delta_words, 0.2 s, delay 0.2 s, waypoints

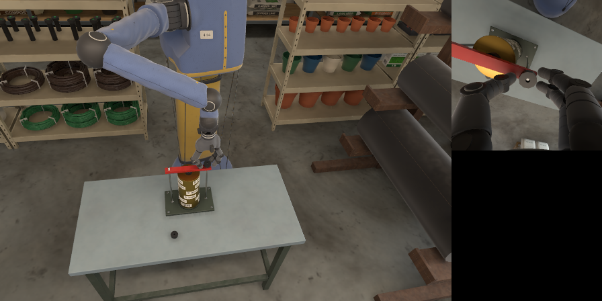R -9 1041 893, 0 100 1, 89 0 45, 40, tips 0 -32 176, 15 30 178, -15 31 178. Base. Camera 1345, 5 73 68, 100 -8 0

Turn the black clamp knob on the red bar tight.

R right 1 near 1 ccw 42 open 1t500500500i500501500m500501500 B500500500
